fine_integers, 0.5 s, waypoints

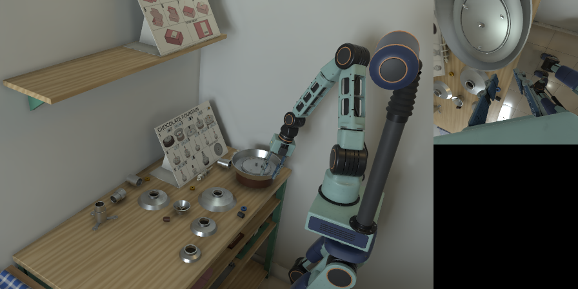R 355 -166 910, 24 9 -97, -86 -43 -25, 44. Base. Camera -75 1296 1897, 37 -78 -50, -88 -46 6
35470,-16621,91005,-24882,15403,-2260,4399,0,0,0

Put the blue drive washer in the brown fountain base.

38776,-5406,87467,-28373,12082,-555,4399,-4,1,0
